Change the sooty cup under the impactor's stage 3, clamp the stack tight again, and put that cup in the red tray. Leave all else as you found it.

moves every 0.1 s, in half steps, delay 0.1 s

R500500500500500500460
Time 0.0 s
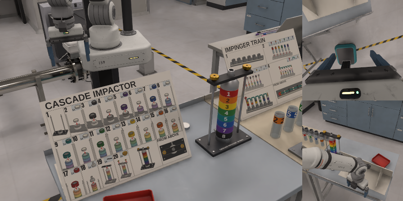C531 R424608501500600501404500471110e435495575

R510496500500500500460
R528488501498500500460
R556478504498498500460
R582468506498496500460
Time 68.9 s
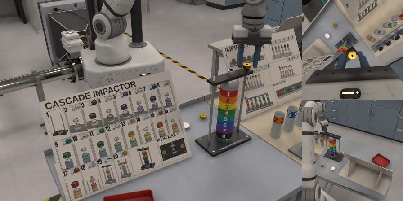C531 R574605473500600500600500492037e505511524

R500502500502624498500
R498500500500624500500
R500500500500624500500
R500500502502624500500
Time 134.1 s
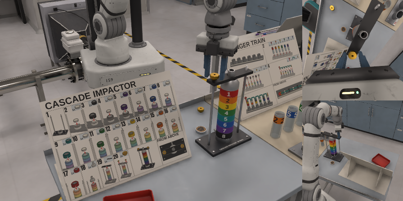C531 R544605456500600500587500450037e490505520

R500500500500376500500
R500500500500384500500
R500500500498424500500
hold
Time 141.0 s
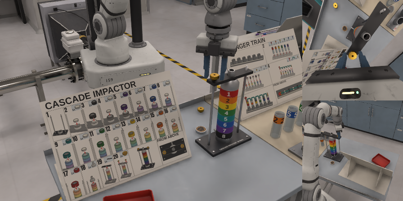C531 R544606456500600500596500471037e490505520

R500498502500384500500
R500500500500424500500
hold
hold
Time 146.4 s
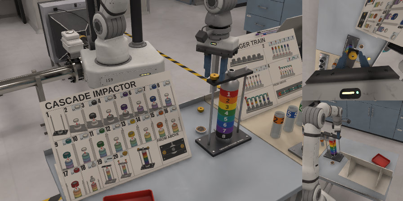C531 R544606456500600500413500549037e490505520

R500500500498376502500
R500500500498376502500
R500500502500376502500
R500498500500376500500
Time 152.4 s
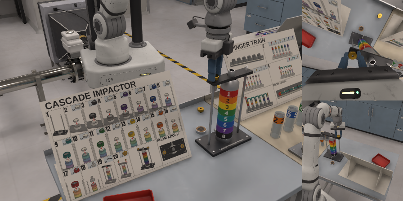C531 R544606456500600500560500580027e490505520

R500500500500404500500
R500498500500380500500
R500498500500376500500
R500498500500376502500
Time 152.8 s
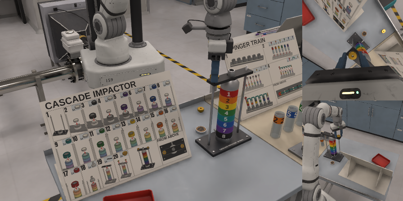C531 R544606456500600500507500600037e490505520

R500498500498376502500
R500500500498376500500
R500500500500376500500
R500500500500376502500
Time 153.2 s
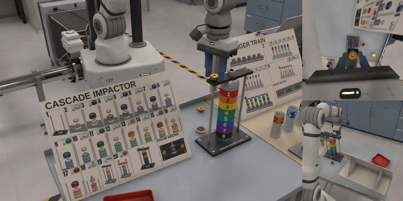C531 R544606456500600500434500576037e490505520

R500500500500374502500
R500500502500374500500
R500498500500376500500
R500500500498376500500
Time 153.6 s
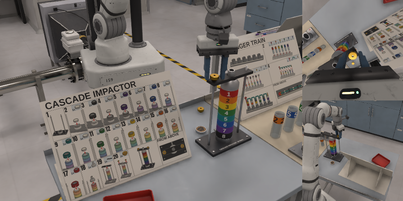C531 R544606456500600500400500495037e490505520

R500500500498376500500
R498500500498376502500
R498498500500376502500
R500500500500376502500
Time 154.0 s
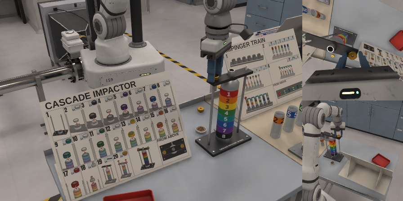C531 R544606456500600500451500413037e490505520

R500500500500376500500
R500500500498376500500
R500498500498376500500
R500500502498376502500
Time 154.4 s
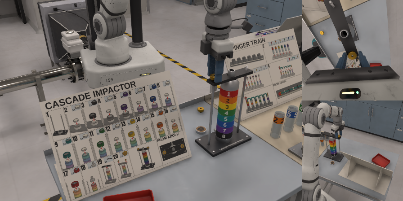C531 R544606456500600500537500407037e490505520

R500500500500376502500
R500500500500376502500
R500500500500376500500
R500500502498376500500
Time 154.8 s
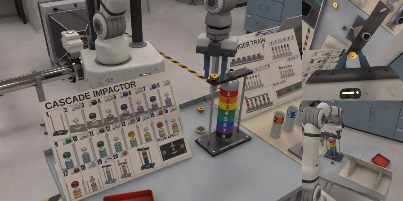C531 R544606456500600500596501471037e490505520

R500498500498384500500
R500498500500424500500
hold
hold
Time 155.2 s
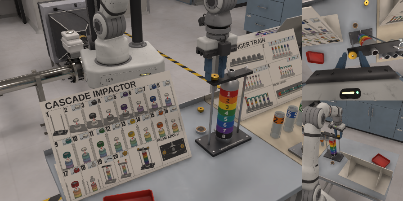C531 R544606456500600500589500545037e490505520

R500500500500500500500
hold
R500500500500500500463
hold
hold
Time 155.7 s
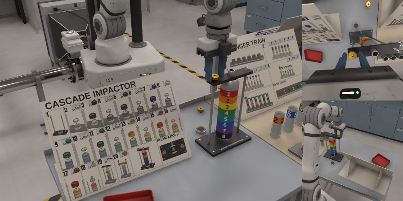C531 R544606456500600500588500547037e490505520

hold
R500500500500508500500
R500500500500550500500
R500500500500596500500
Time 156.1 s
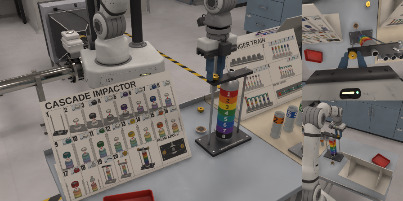C531 R544606456500600500589500545027e490505520

R500500500500620500500
R500500502500624498500
R500502500500624498500
R500502500500624498500
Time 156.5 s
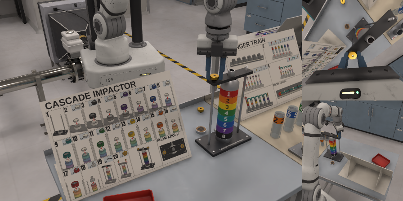C531 R544606456500600500598500481027e490505520

R502502500500624498500
R502502500500624498500
R502502500500624498500
R502502500500626498500
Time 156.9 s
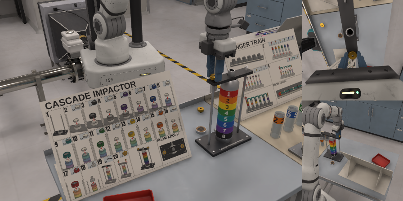C531 R544606456499600500537500407027e490505520

R502502500500626498500
R500502498500626498500
R500502500500626498500
R500500500500626498500
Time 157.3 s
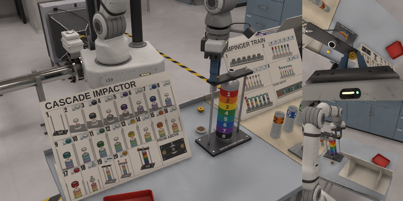C531 R544606456500600500451500413027e490505520

R500500500502628498500
R500500500502620500500
R500500500500578500500
R500500500500532500500
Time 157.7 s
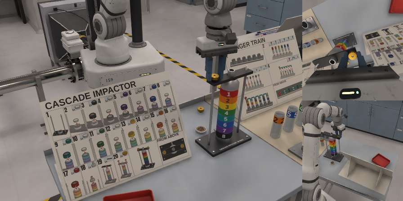C531 R544606456500600500404500473028e490505520

hold
hold
R500500502500502500516
hold
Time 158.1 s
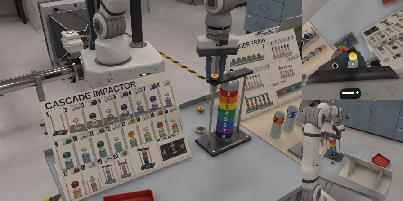C531 R544606456500600500400500496026e490505520

hold
hold
hold
R500498500
R500494500
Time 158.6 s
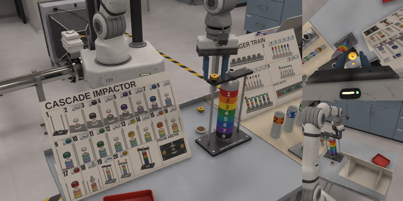C531 R544606456500600500400500497042e490505520

R500480500
R497468504
R489464518500498498500
R477470541
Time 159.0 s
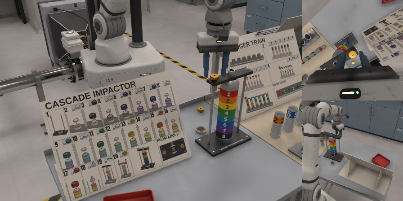C531 R544603456500600500400500497042e489504521

R460482570500494500500
R448494591500488502500
R442504602500484500500
R446512604500482500500
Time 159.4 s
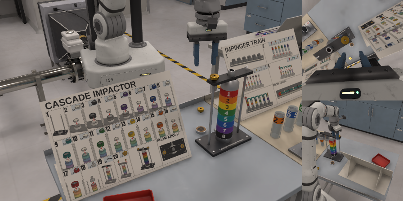C531 R537599469500600500400500492042e481497532

R460534601500482500500
R482558594502482502500
R505582578502482502500
R522596563502480500500
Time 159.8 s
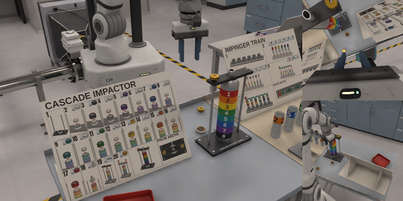C531 R529604488500600499402500481042e473492543

R532604552502480500500
R535606547500482500500
R537606545500482500500
R539604543500482498500
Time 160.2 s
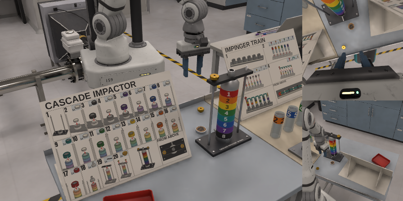C531 R533624501499600500406499467042e486497538

R537606543500482498500
R536606541500482498500
R530604536500488500500
R524596528500494500500
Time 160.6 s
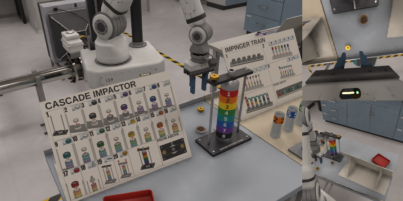C531 R542649511500600500412500453042e505507533

R513576516
R507550507500498498500
R502524502
R500508500
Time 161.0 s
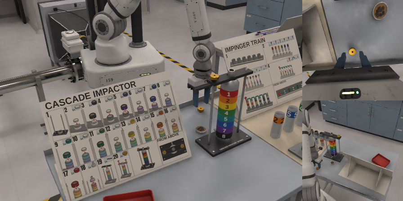C531 R546665515499600500413499451042e518519530

hold
hold
hold
R500512500
R500524500
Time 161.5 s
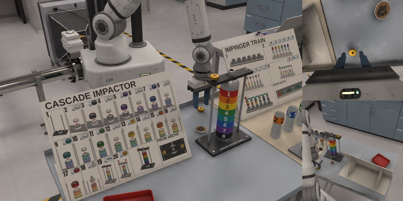C531 R546667515500600500413500450042e519519529

R500526500
R500520500
hold
R500504500
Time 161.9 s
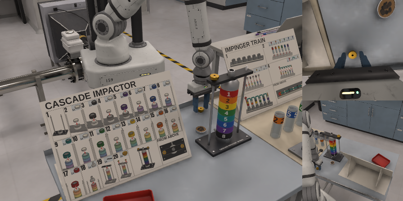C531 R546671515500600500413500450042e522523528

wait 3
R500500500500500500460
R500500500500500500460
R500500500500500500460
R500498500500500500460
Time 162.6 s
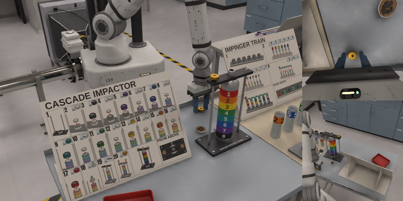C531 R546672515500600500413500450040e522524528

hold
hold
R500492500
R500478500
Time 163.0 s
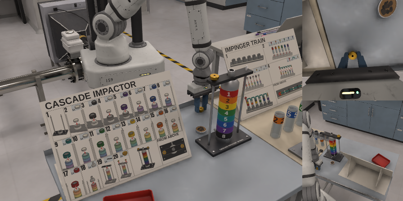C531 R546672515500600500413500450027e522523528

R500452500500492500500
R502426498500476500500
R505410495500452500500
R507404493500424502500
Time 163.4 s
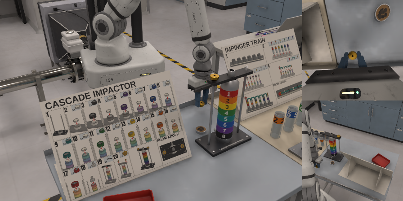C531 R546663515500600500417500444027e516517530

R510404490500404502500
R512408490498396500500
R512410490498394500500
R512412490500394500500
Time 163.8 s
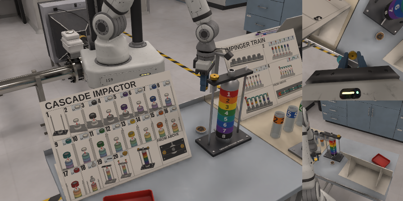C531 R548643513500600500466500406027e503505536

R512412490500394502500
R512412488498394502500
R515412486498394500500
R517414483500396500500
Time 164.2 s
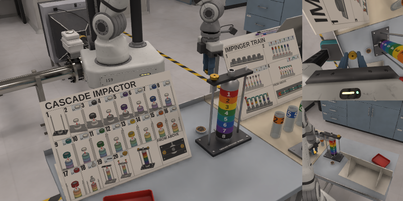C531 R550627511500600500532500405027e493499541

R521420473500396500500
R526426464498394500500
R532438453498394502500
R539452440498394502500
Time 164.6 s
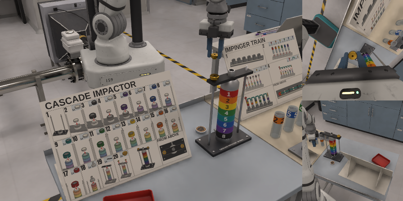C531 R555607505500600500593500462027e487496543

R545472429500396500500
R548488421500396500500
R549496413498408500500
R552500409498432500500
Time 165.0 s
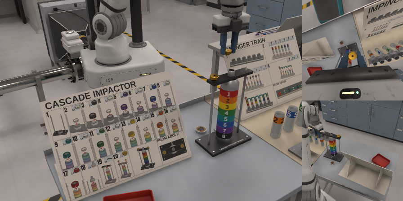C531 R564600491500600501593500536027e493500536

R546500421498460498500
R534500441500482498500
R520498467
R508498487498500500500
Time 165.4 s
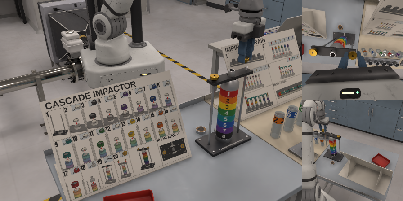C531 R573601475500600501576500565027e502508526

R500500498
hold
hold
R500510500
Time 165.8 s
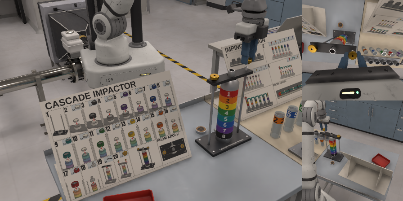C531 R574601473500600500576500565027e503509525

R500518500
R500522500
R500518500
R500512500
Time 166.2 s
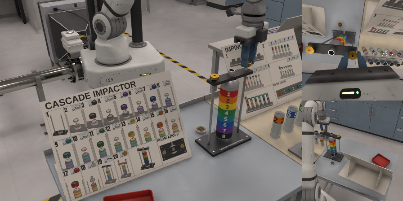C531 R574603473500600500576500565027e504510525

hold
hold
R500500500500550500500
R500500500500600500500
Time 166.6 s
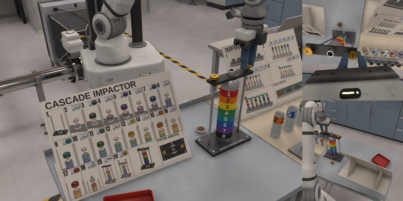C531 R574605473500600500576500565027e504511524

R500500500500622498500
R500500500502622498500
R500500500502624498500
R500500500500624498500
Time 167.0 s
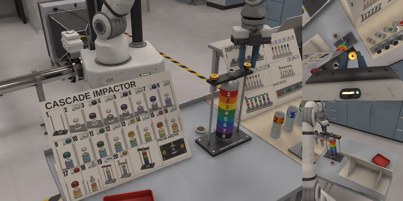C531 R574605473500600500600500493027e505511524

R500500500500624498500
R500500500500624498500
R502500500500626498500
R502500500500626498500
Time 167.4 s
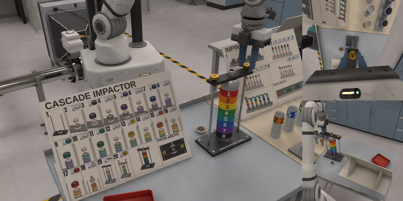C531 R574605473500600500557500418027e504511525

R502500500500624498500
R502500500500624498500
R502500500500624498500
R502500498502624498500
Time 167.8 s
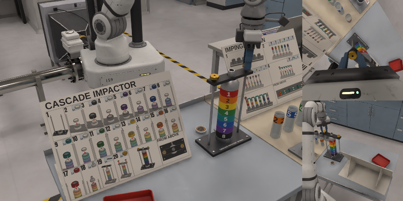C531 R574605473499600500471500404027e505511525

R502500498502624498500
R500500498500626498500
R500500498500626498500
R500500498501624496500
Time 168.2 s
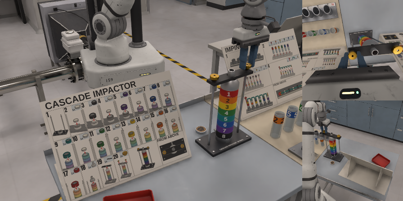C531 R574605473499600500407499464027e505511524

R500500498501624496500
R500500498500624498500
R500500498500624498500
R500500498500624498500
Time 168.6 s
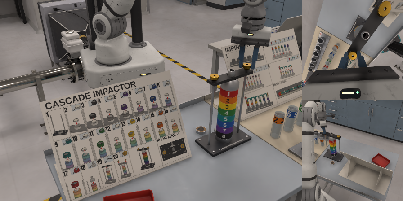C531 R574605473499600500413499550027e505511524

R500500498500626498500
R500500498500626498500
R500500500500624498500
R500500500500616498500
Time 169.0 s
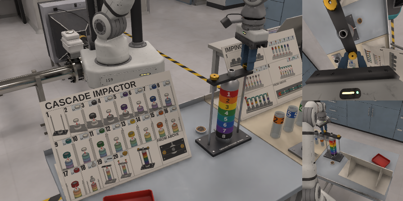C531 R574605473500600500486500599027e505511524

R500500500500574498500
R500500500500530500500
hold
hold
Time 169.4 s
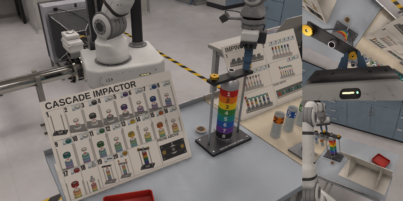C531 R574605473500600500539500592027e504511525

R500500500500498500510
R500500500500490500500
R500500500500450500500
R500498500500404500500
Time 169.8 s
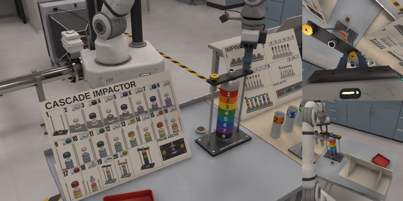C531 R574606473500600500534500594036e504511525

R500498500500380500500
R500498500500376502500
R500500500498376502500
R500500500498376500500
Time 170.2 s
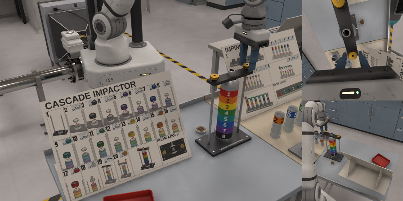C531 R574605473500600500452500588037e505511524

R500498500500376500500
R498498500500376500500
R500500500500376500500
R500500500498376500500
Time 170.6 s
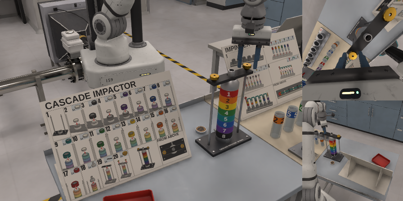C531 R574605473500600500402500518037e504511524

R500500500498376502500
R500500502498376502500
R500500502500376502500
R500498500500376500500
